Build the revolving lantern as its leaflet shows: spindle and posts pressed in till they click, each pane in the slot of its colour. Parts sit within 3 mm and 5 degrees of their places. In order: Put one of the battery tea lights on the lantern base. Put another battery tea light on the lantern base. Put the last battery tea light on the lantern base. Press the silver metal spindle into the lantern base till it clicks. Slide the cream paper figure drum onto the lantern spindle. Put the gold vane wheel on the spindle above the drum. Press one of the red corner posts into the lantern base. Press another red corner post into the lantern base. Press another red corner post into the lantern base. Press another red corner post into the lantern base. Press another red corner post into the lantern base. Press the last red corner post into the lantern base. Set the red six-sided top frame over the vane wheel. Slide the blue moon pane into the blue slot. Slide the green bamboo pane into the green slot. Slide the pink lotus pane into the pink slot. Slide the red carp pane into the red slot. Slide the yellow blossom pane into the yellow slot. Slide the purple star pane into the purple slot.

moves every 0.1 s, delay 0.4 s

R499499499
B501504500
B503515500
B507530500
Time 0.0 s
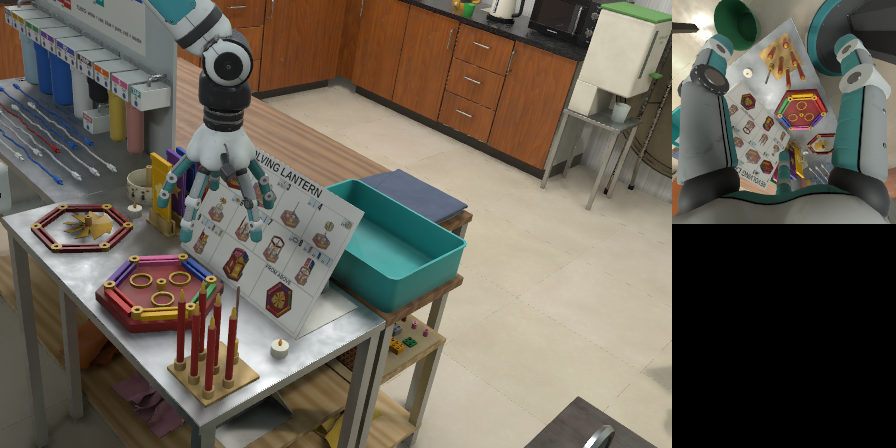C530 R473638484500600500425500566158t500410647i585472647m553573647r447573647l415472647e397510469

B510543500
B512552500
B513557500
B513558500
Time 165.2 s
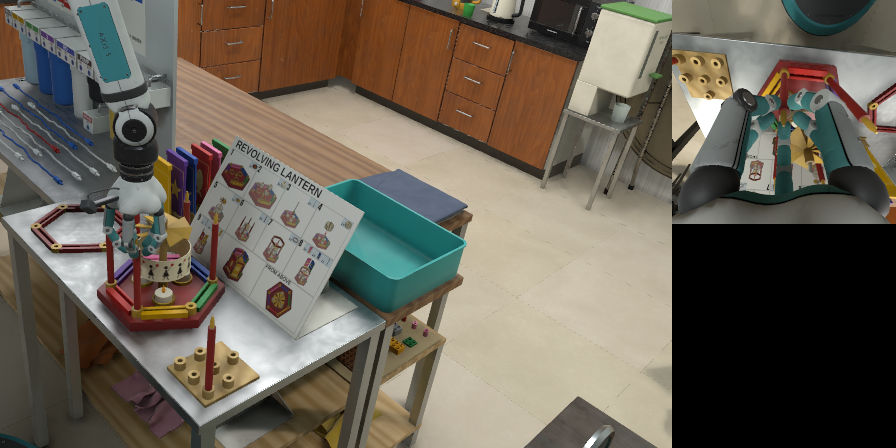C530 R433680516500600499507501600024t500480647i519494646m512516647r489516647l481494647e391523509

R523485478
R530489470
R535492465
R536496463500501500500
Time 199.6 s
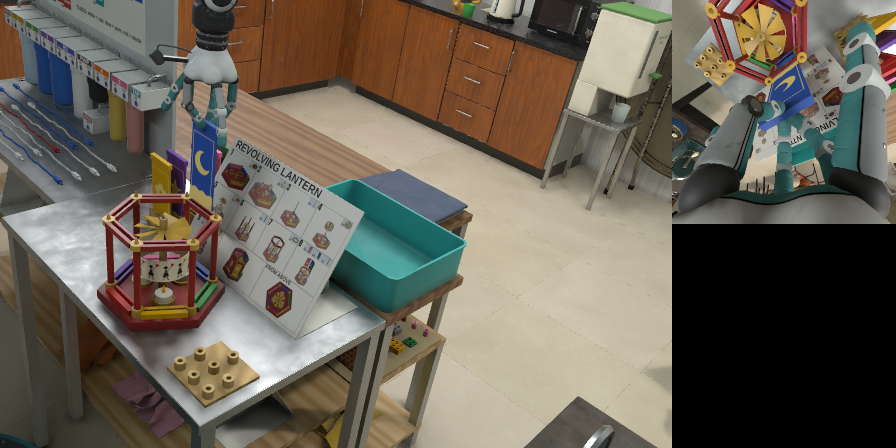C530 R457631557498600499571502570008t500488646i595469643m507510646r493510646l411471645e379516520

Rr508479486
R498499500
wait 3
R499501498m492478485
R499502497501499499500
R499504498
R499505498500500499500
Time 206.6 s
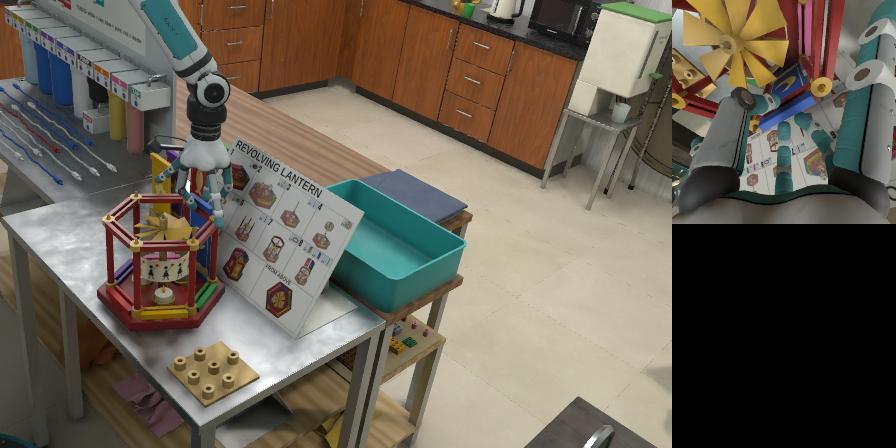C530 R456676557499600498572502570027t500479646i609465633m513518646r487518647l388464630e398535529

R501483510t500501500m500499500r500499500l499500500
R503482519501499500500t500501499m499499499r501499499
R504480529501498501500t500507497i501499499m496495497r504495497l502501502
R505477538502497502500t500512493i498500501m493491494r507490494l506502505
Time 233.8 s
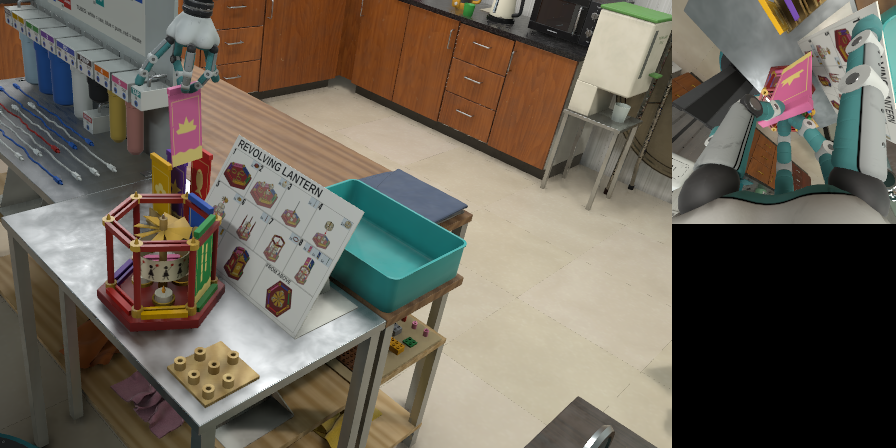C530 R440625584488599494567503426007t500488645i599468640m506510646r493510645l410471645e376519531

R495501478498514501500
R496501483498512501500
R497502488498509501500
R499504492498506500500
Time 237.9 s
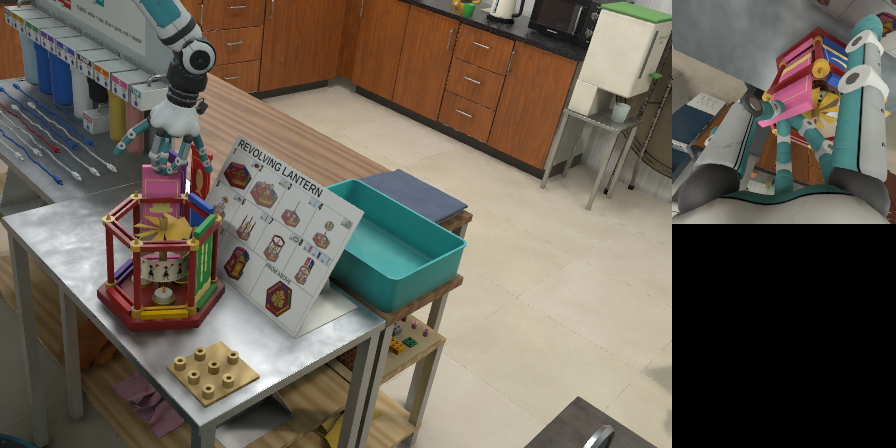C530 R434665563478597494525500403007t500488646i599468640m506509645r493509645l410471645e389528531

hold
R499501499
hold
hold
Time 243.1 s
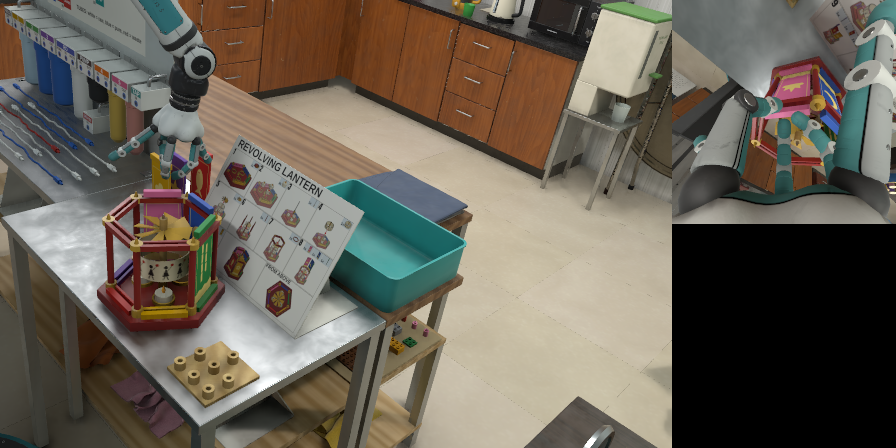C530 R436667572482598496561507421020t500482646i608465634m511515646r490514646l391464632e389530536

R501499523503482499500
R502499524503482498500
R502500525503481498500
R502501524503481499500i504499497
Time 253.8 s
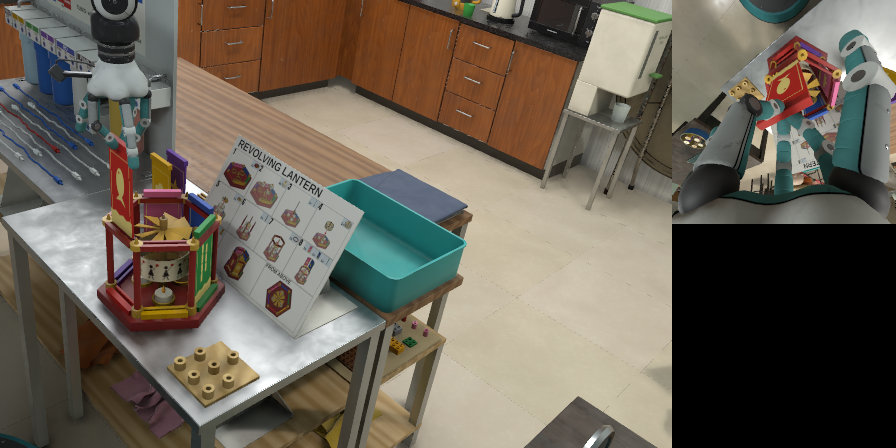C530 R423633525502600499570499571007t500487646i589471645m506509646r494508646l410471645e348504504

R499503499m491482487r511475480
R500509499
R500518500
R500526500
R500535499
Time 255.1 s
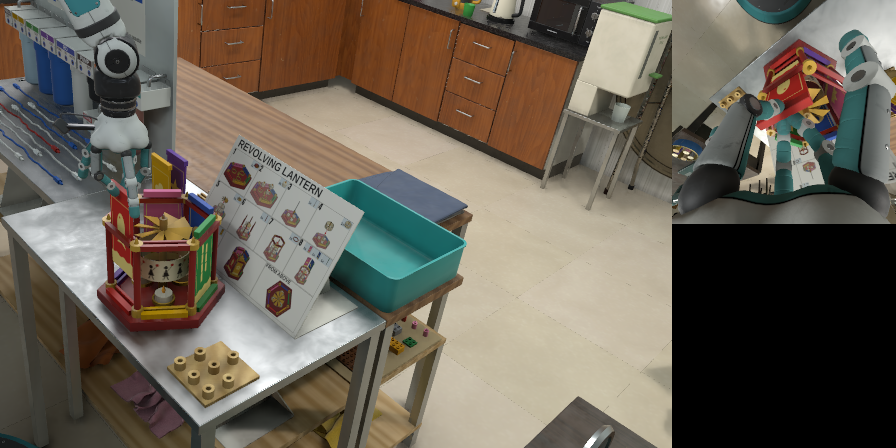C530 R423658525502600499570500572006t500487646i589471645m506509646r494508646l410471645e369510510

R499505499
R499502499
hold
hold
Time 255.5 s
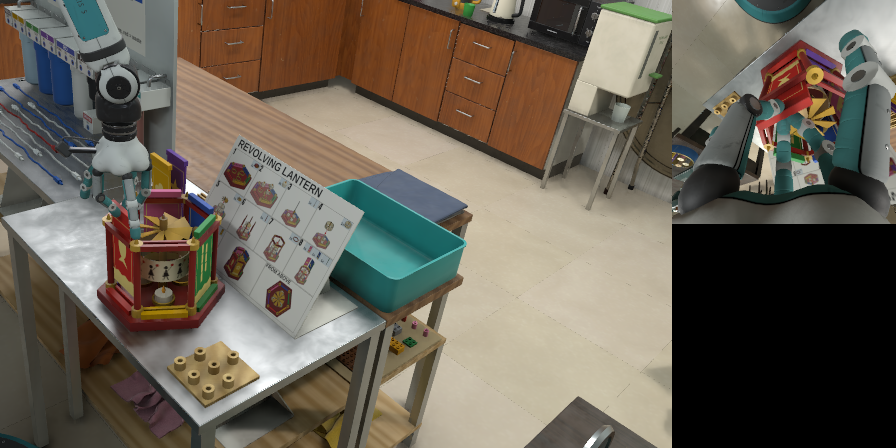C530 R424668525502600499570499571006t500487646i589471645m506509646r494508646l410471645e378515513

hold
Rm492482488r510474480
hold
hold
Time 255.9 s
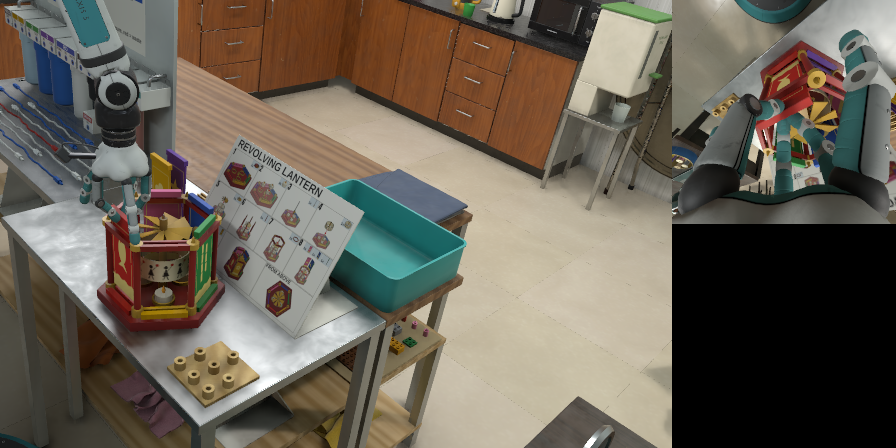C530 R423670525502600499570499571006t500487646i589471645m506508646r494508646l410471645e380516513

hold
R499500499
R499503500500500501500
R500505500499500502500
R500505500
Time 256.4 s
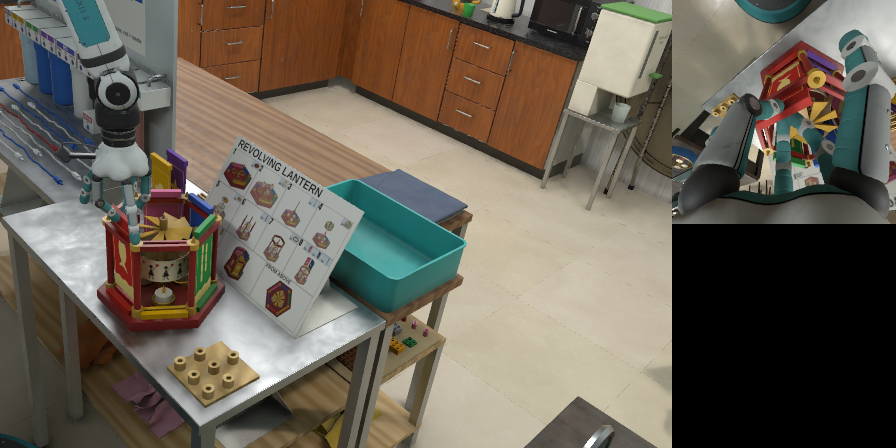C530 R423670525502600499570499572006t500486646i589471645m506508646r493507646l410471645e380516513

R500505499
R499505499
R499505499
R500505499
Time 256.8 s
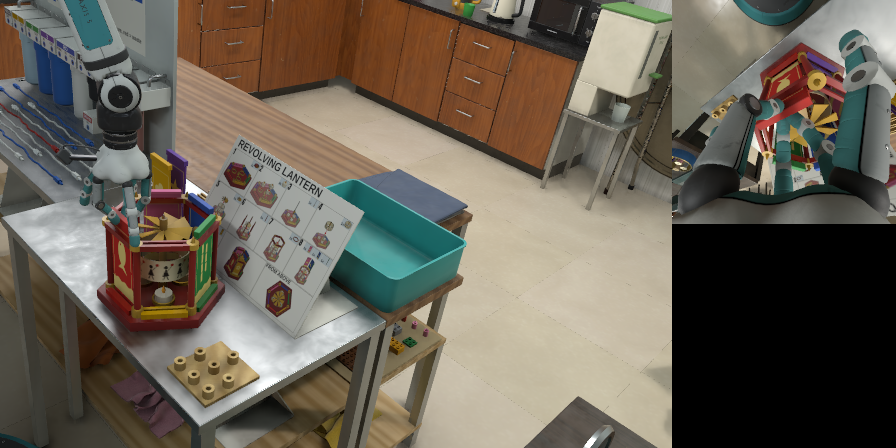C530 R423672525500600498570501572006t500486646i589471645m506508646r493507646l410471645e381517514

R500505499
R499504499
R499503499m493483488
hold
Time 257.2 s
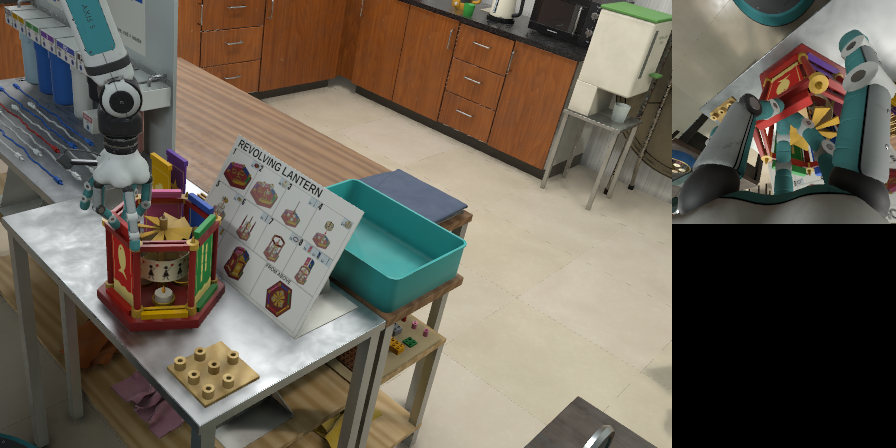C530 R423674525500600498570501572006t500486646i589471645m506508646r493507646l410471645e384518514

hold
Rt500523485m493485490r512479483
Rt500511494m497493496r504489493
Rt500499500m500500499r500499500
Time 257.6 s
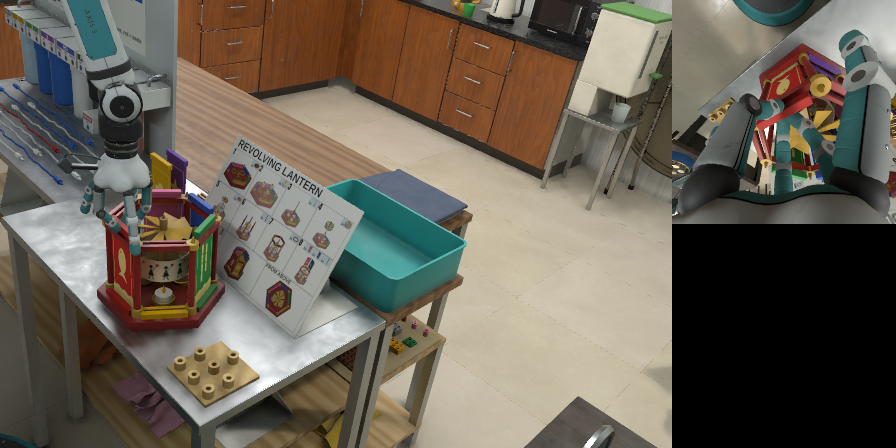C530 R424676525500600498570501572006t500486646i589471645m506508646r493507646l410471645e386520515

Rm500501500r499500500
Rr499500500
Rt500500499m500500499r499500499
Rt500499499i502499499m501501499r499501499l499499499
Rt500495499i506498497m505506499r496506499l495498497
Rt500492500i514495492m507508501r494509500l487496492
Rt500495500i516495490m505507501l485495491
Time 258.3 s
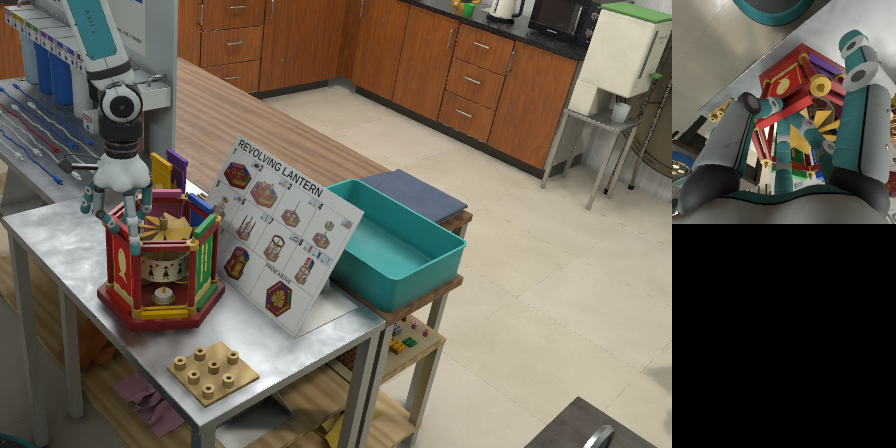C530 R424676525500600498570501572011t500484647i589471645m507510646r492509647l410471645e385519515

Rt500499500i515495490m502503501r498504501l486495490
Ri510497493r500501501l490497492
Ri506498495l494498494
Ri503499497l496499496
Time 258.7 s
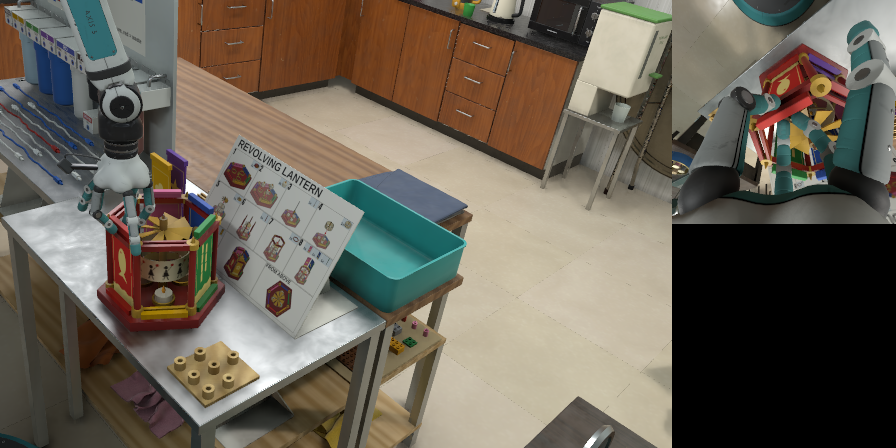C530 R423676525500600498570501572027t500477646i601467638m512517646r487517646l398467638e385519515

hold
R499498499
hold
R499496499
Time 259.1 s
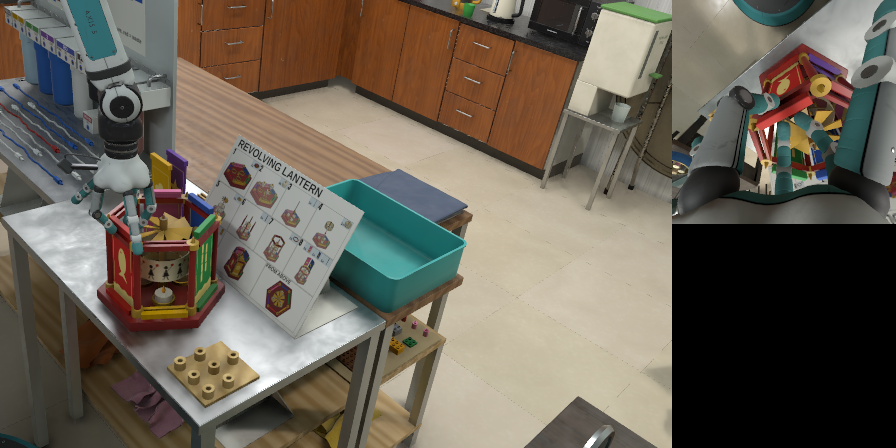C530 R423676525500600498570501572028t500478646i611464631m513517646r487518647l389464631e385519515

R500492500r501499500
R500487502t500503501m498498501r502498500
R499484505t500503499m498497499r502497498l500500501
R499484515t500500501m500499500r500499500l499500500
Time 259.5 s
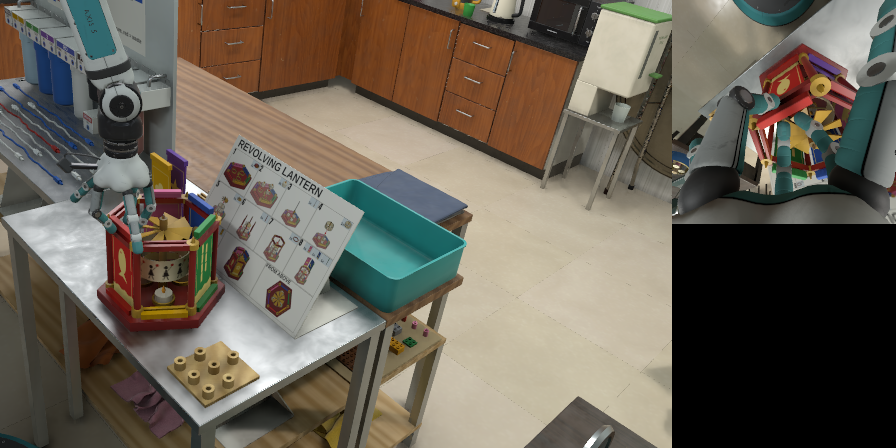C530 R423675525500600498570501572028t500478646i612463629m513517646r487518647l388464629e385519515

R499487527t500501499m499499499r501499499
R499491540t500507497i497501502m496495497r504495498l503501502
R499493550t500501500i501500500m500500501r500500501l501500500
R499495555501500500500t500503499i500500501m498498499r501498499l500499500
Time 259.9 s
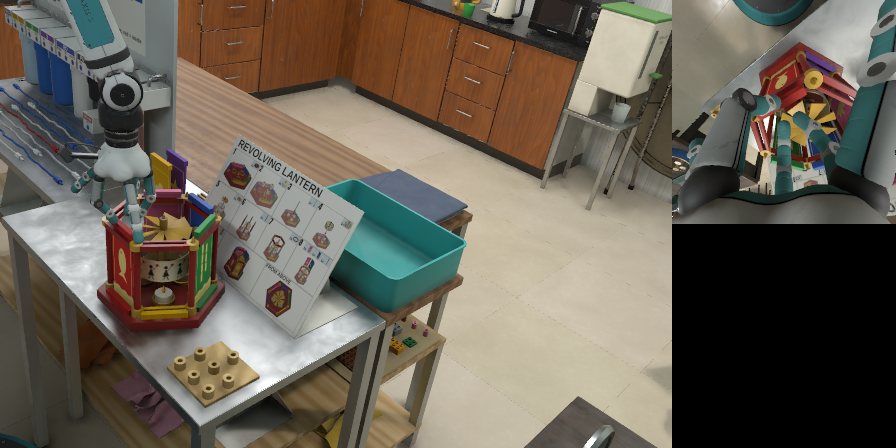C530 R423669528500600498570501571022t500480646i612463629m511515646r489515646l387464629e380516515

R499497556t500497502i502499498m502502501r498502501l498499498
R498500556501501500500
R497502556i501500499l496499496
R497503555i502499498l496499496
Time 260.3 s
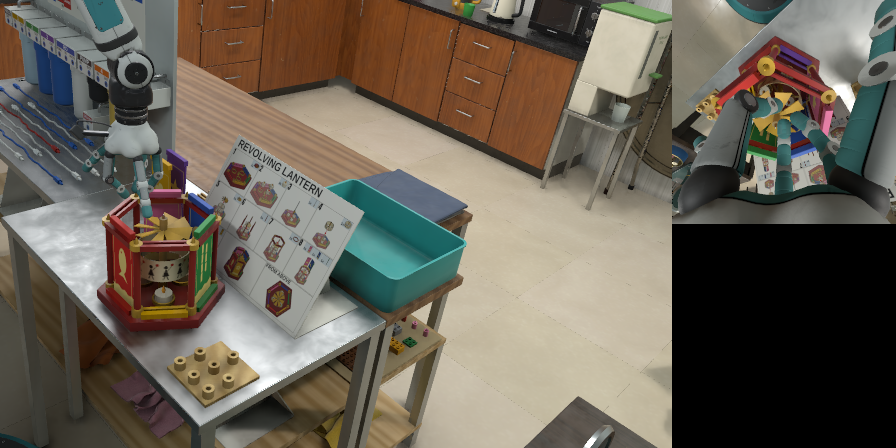C530 R424666549501600498570501571018t500483645i612464629m510514646r490514646l391465633e377517523

R497504555502501500500i502499498
R497505554i504499496l497499497
R497505552
R498504546
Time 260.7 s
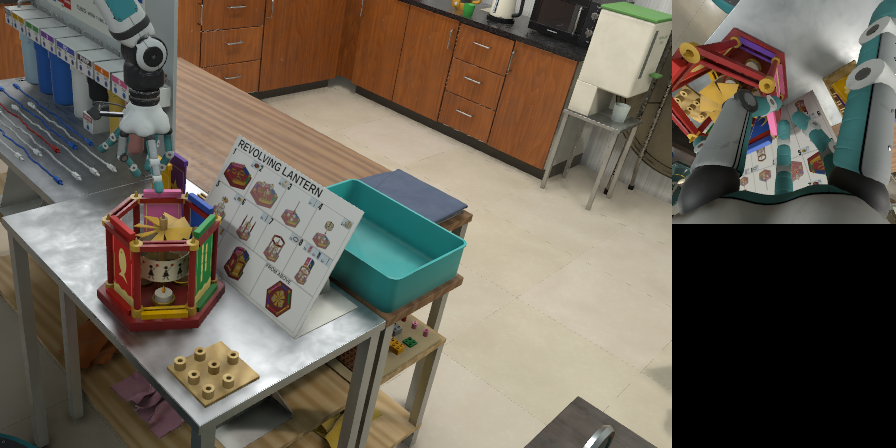C530 R424667573501600498571501571021t500481647i610464632m511515646r489515646l391464632e378522535

R498504540
R499503532i503499497
R499502525
R499501516
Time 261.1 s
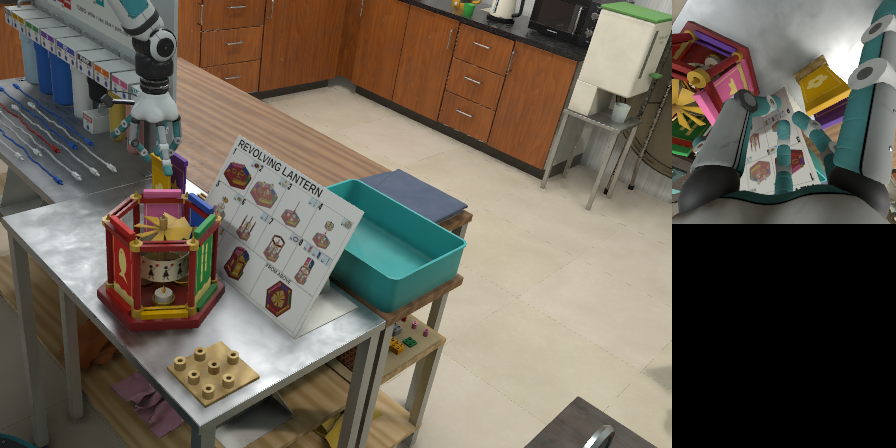C530 R424669596501600499571500570021t500481647i611464631m511515646r489515646l390464632e379529547

R499501509
R500500504
hold
R500500499
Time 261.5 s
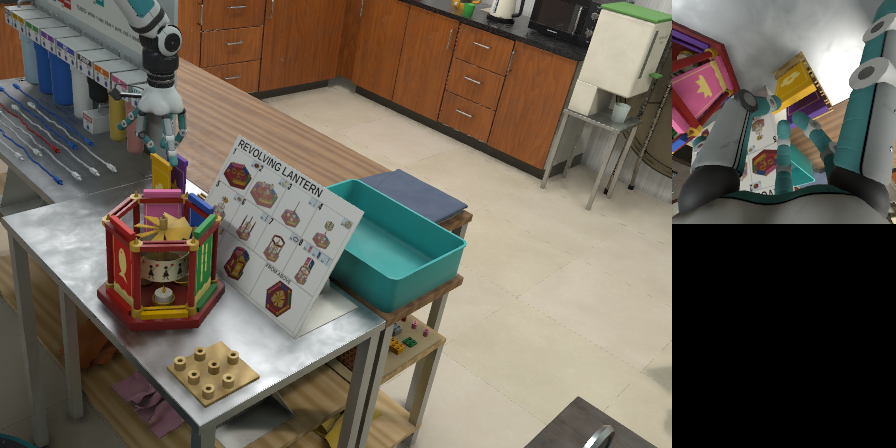C530 R423671607501600499571500570021t500481647i611464630m511515646r489515646l390464632e379534553

hold
hold
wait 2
R501499498
hold
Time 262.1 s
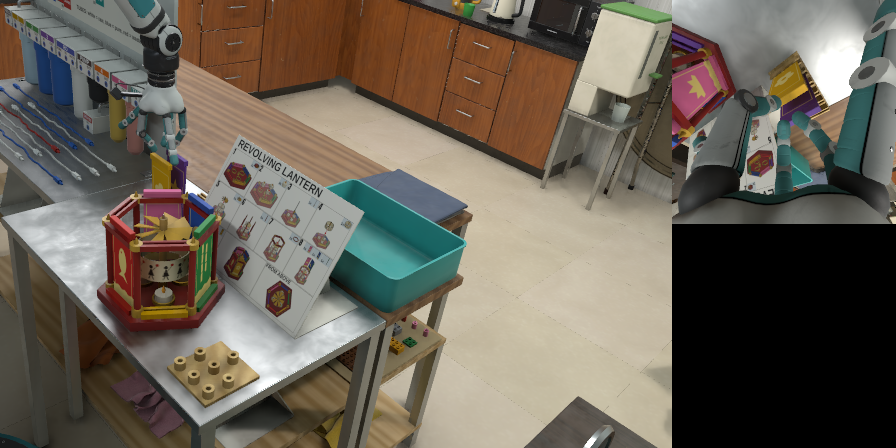C530 R423671609501600499571500570021t500481647i612464630m511515646r489515646l390464632e379535553

R501499498
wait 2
R500502499500500501500
R500505499
R501511499
R501514500501500500500
R500515499
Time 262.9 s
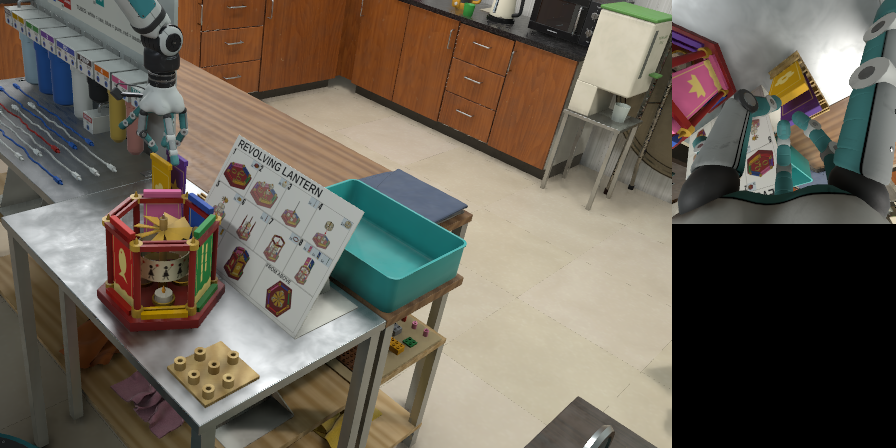C530 R424671609501600499571500570021t500481647i612464630m511515646r489515646l390464632e379536554

R500512499t500502500i501499499m499500501r501500501
R500507499t500505500m497497501r503497501
R500504498t500505500r503496500
Rt500505500i501500499m497495500r504495500
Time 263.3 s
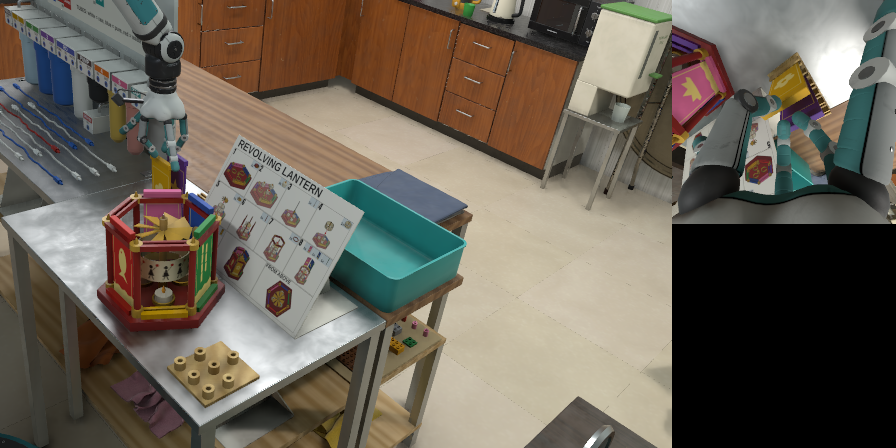C530 R424676609500600500571500570021t500481647i612464630m511515646r489515646l390464632e381538555

R500500498t500505500m496495499r504495499
Rt500500499m496495499r500499499
Rt500506496i500500499m497495496r503495496
Rt500513492i498501502m494491493r506491493l501500500
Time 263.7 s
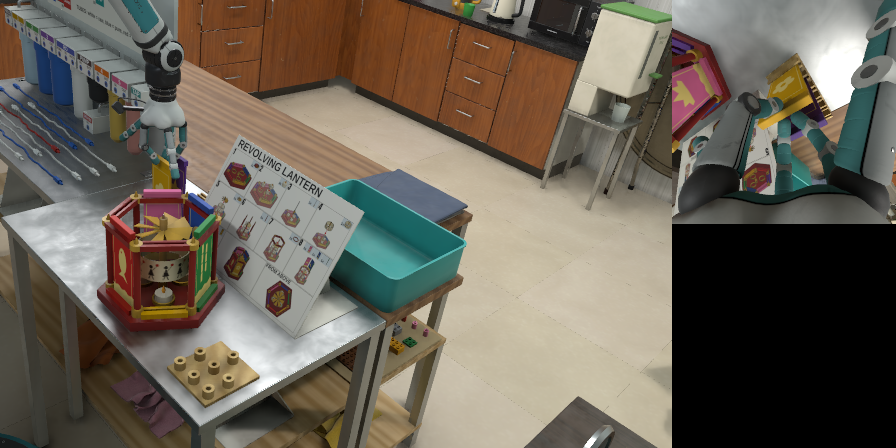C530 R424680609500600500571500570014t500486647i612463630m509513647r491513647l390464632e382541556

R500499499t500518489i495502504m493489491r508488491l504501503
R500498499t500519488i495502504m491486490r509486491l505502504
R500494499t500525482i494502504m488481485r512481486l503501503
R500490498i494502505l502501501
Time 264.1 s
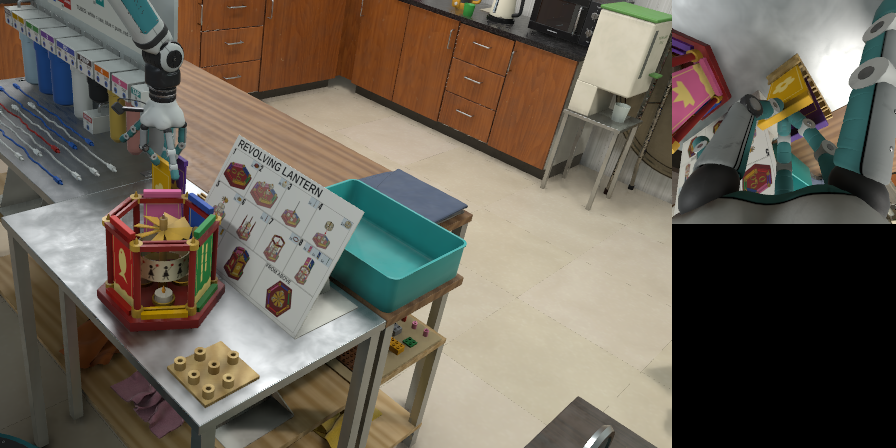C530 R424680609500600500571500570011t500486647i611464631m507510647r492511647l390464632e382541556

R500485498t500525481i494502504m488481485r512481485
R500481498i494502504l502501502
R500477499t500525482l506502504
R500476499i496501503
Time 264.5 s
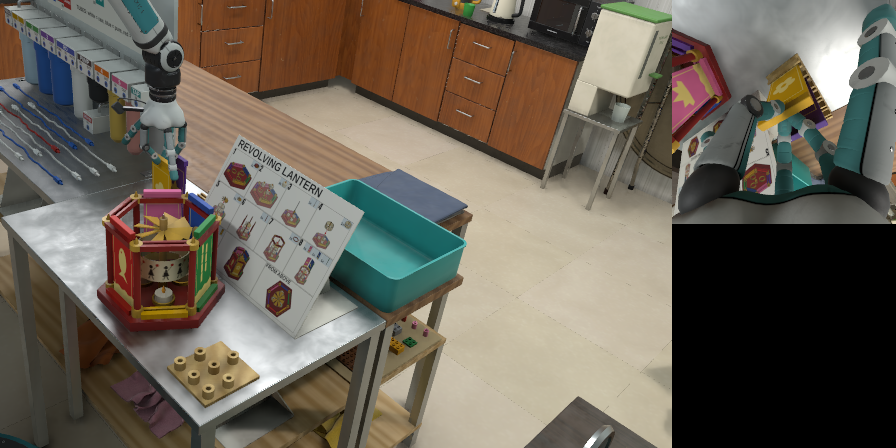C530 R424679609500600500571500570008t500488646i603467637m506510646r494510646l399467639e381539556

R501476498500499500500i496501502m488480485r511480485l503501501
R502476495500498500500i498501501l501500500
R505474489500495500500i501500499l502500501
R509471483500492500500i499500500m489480485l504501502
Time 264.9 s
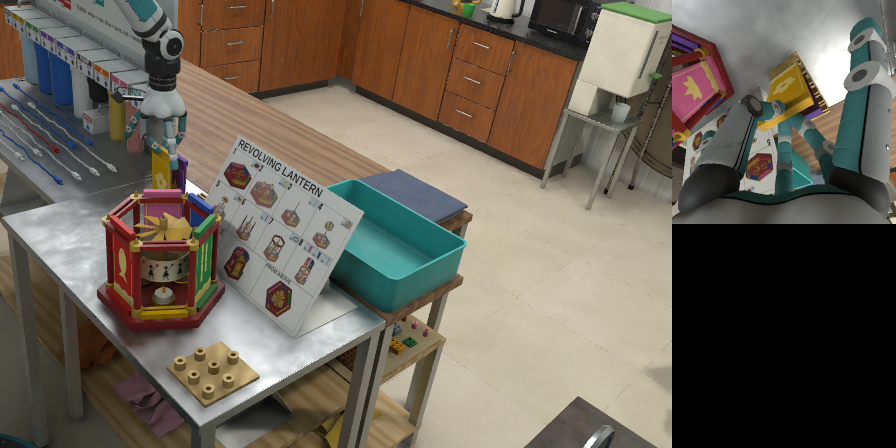C530 R424671609500600500571500570007t500488646i597469641m506510646r494510646l403469642e379534553

R513466475500489501500
R515462470499488501500i497501502
R516459467499487500500i496501502l502501501
R516460466499487500500
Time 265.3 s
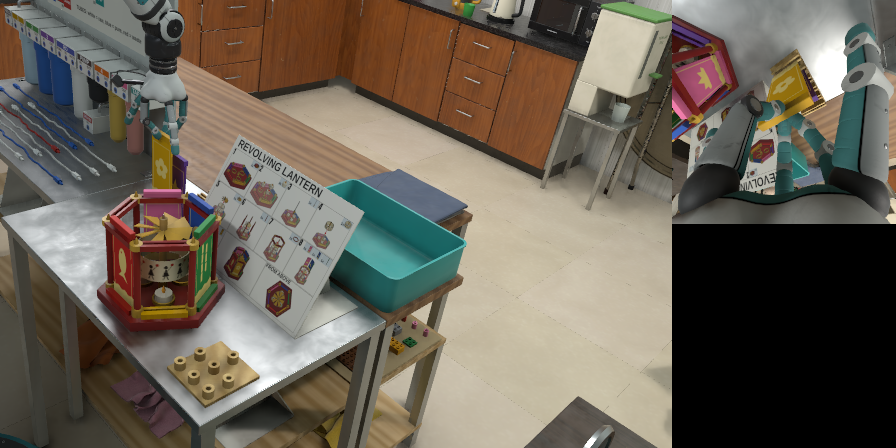C530 R425660606500600500567500574007t500488646i595469643m506510646r494510646l406469643e376528547

R517461464499487500500i499500500r510480485l502501501
R516463462499486500500i499500500
R516466460499485500500
R515469458499485500500
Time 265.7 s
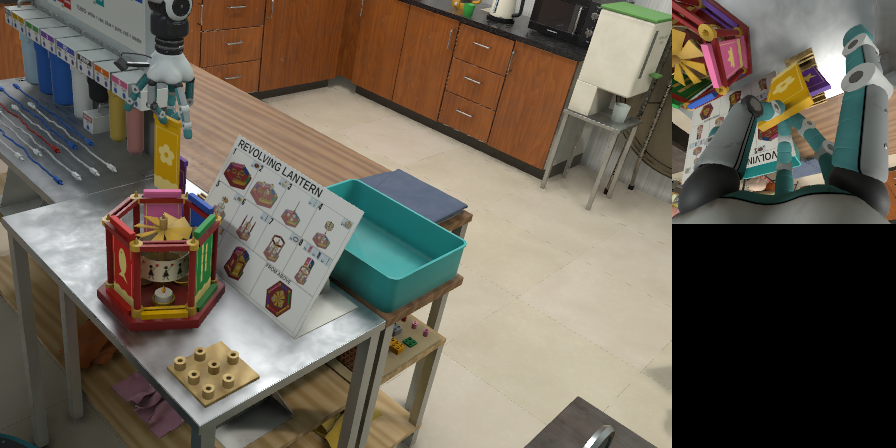C530 R431644594500600500553500585007t500488646i591470645m506510646r494510646l409470645e373519535

R514474455499486500500
R512479451499485500500
R511485448499485500500
R509490447499485500500
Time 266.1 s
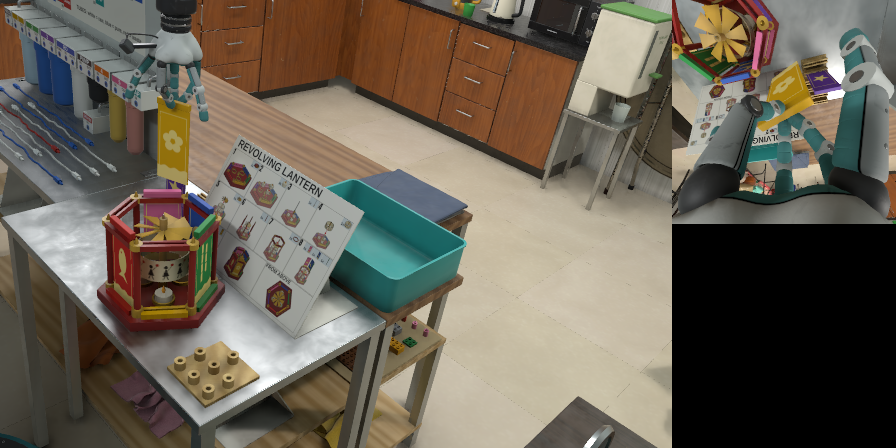C530 R437629577500600499534501594007t500488646i589471645m506510646r494510646l411471645e368512524

R508497447498485501500
R507501447498485501500
R506505449499486500500m490479485
R505506453499487500500
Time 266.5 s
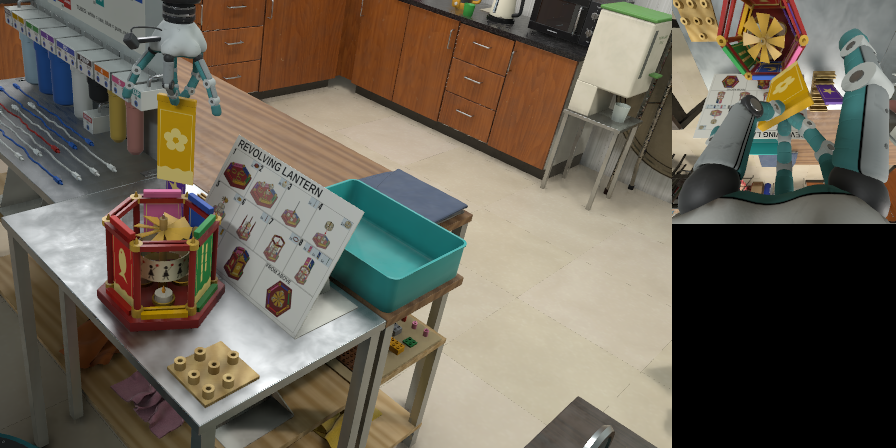C530 R441622559500600499515501599007t500488646i589471645m506510646r494510646l411471645e364509516

R504507459499488500500
R503506466499490500500r509479486
R503506473499493500500
R502506480499494500500
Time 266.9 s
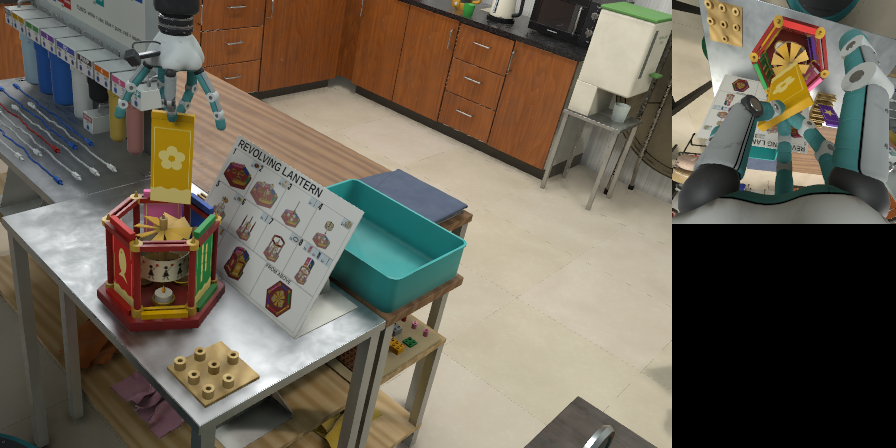C530 R444623535500600498491502600007t500488646i589471645m506510646r494510646l411471645e362507508

R501509488
R500512494
R499511498
R499507499
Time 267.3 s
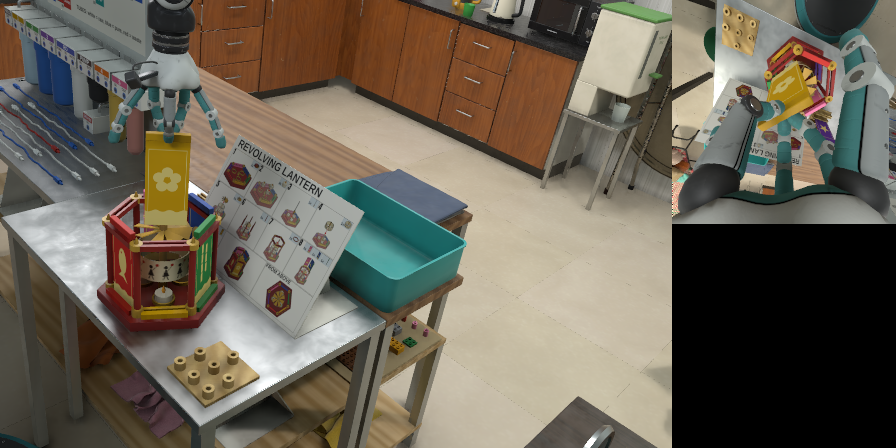C530 R445626521499600497477503597007t500488646i589471645m506510646r494510646l411471645e362507505

R499503500
hold
hold
hold
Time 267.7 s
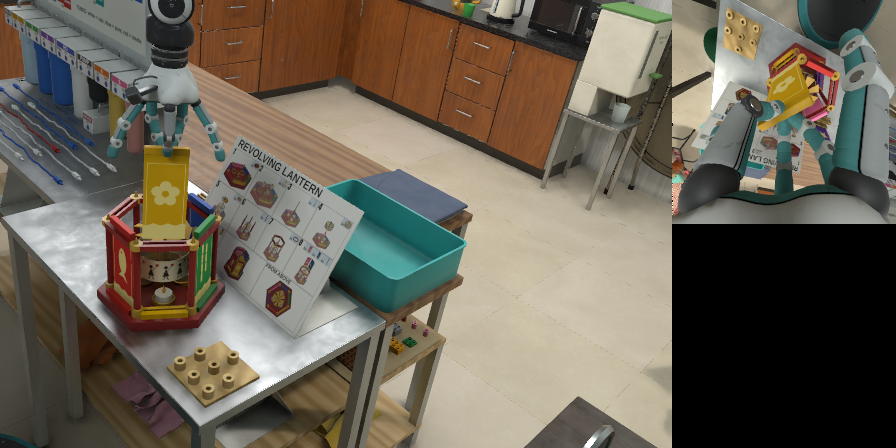C530 R445630519499600496475503597007t500488646i589471645m506510646r494510646l411471645e364508505

hold
hold
R499500500m491479484r508479485
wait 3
R499499499502499499500
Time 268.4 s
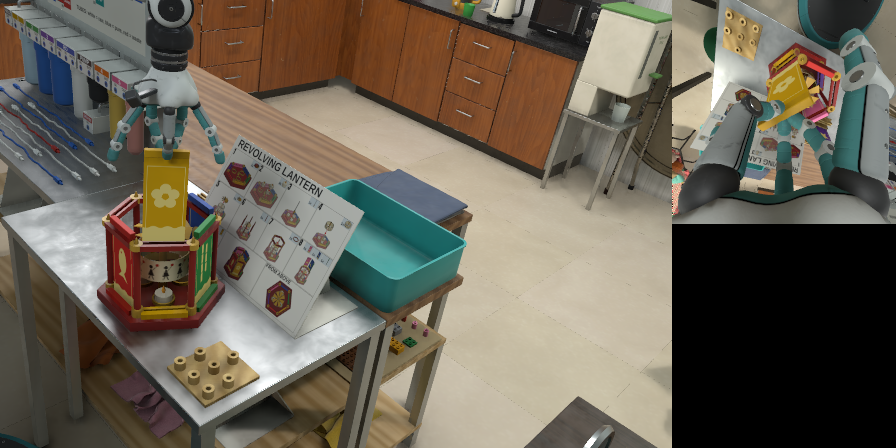C530 R445631519500600496475503597007t500488646i589471645m506510646r494510646l411471645e365508506

R498499499
R498499499502500499500
R498499499502500499500
hold
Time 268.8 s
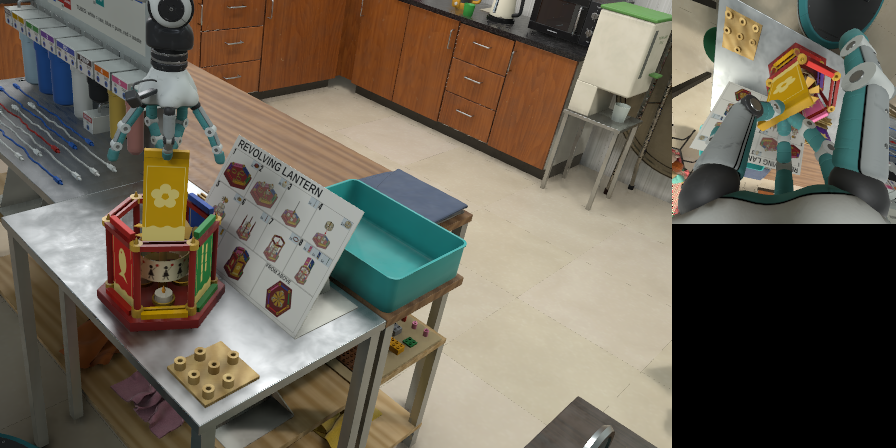C530 R445631519500600497475503597007t500488646i589471645m506509646r493509646l411471645e365508505

Rm492479485
hold
hold
R499502500500500499500
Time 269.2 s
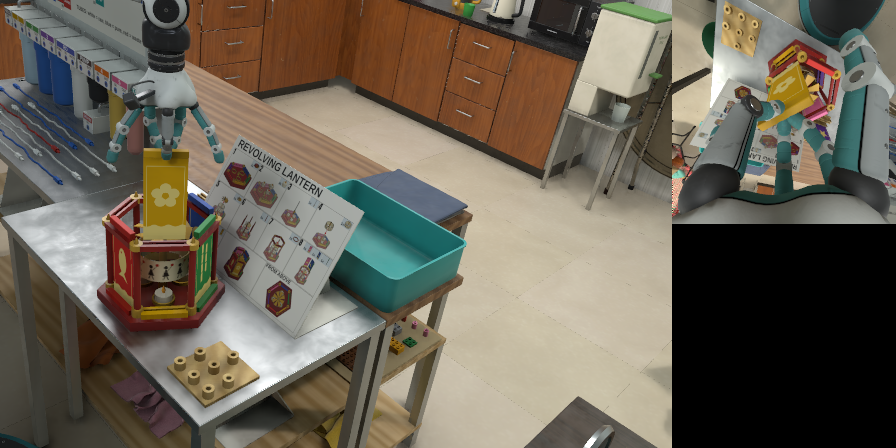C530 R445631519501600500475501597007t500488646i589471645m506509646r493509646l411471645e363507505

R499504500
R499505499
R500505499
R500505499
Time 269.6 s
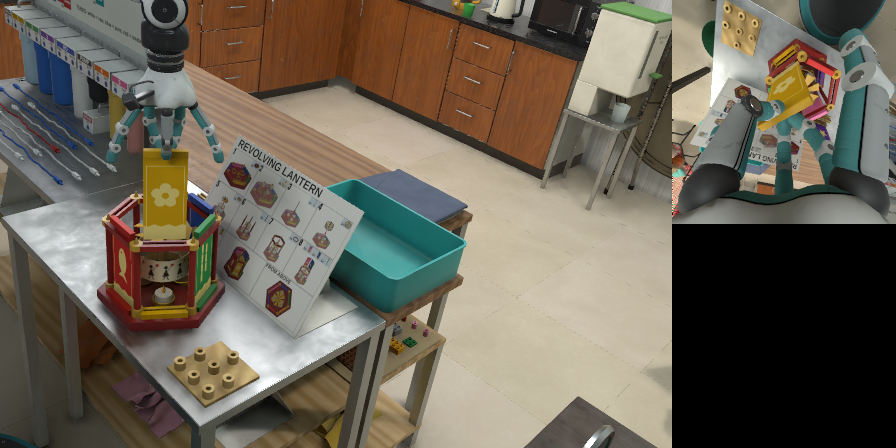C530 R445631519502600500475501597007t500488646i589471645m507509646r494509646l411471645e363507505

R499503499
R499501499
Rt500526481r507479486
hold
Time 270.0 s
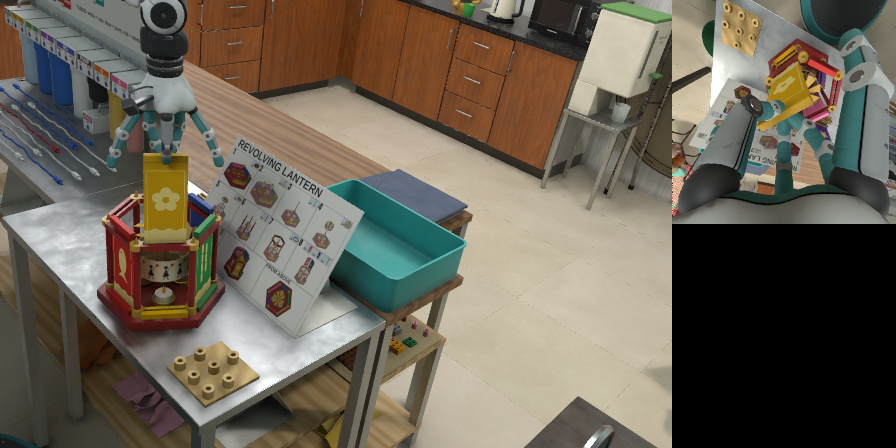C530 R445634519502600499475501597007t500488646i589471645m507509646r494509646l411471645e365508505

hold
R499504500
R499509500
R499517499
R500525499m493479486
R500535499
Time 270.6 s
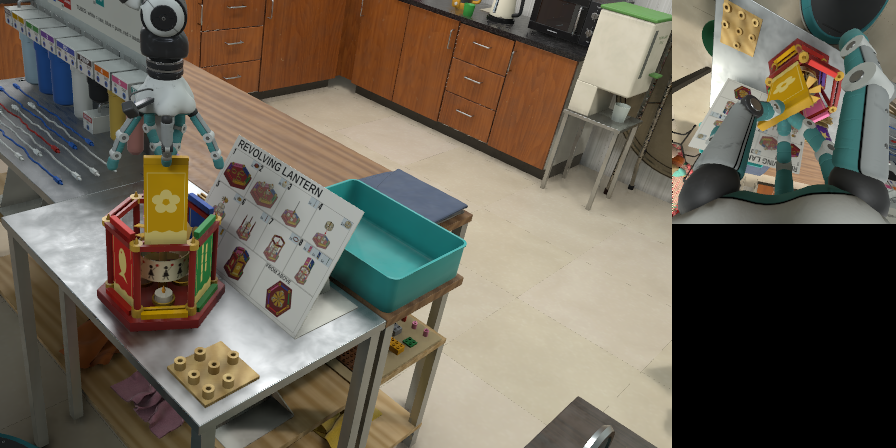C530 R445634519502600499475501597007t500488646i589471645m506509646r493509646l411471645e366508505

R499540500
R499540499
R499537499
R499532499
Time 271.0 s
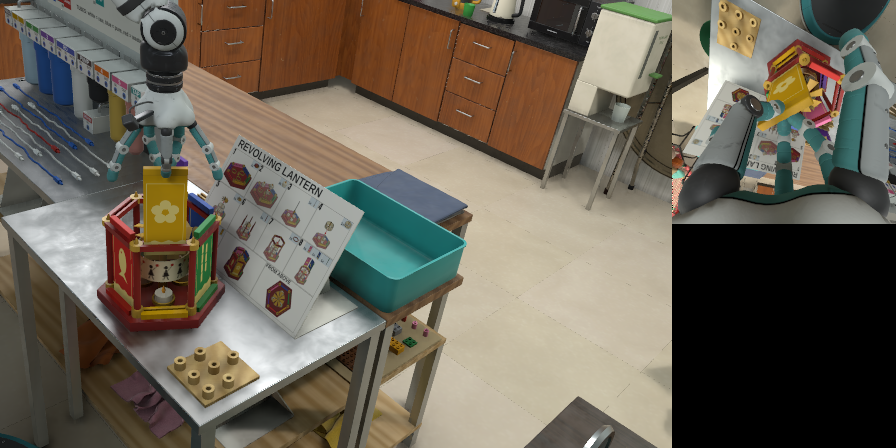C530 R445641519502600499475501597007t500488646i589471645m507509646r493509646l411471645e370510506

R499527500
R499521500
R499516499
R499510499
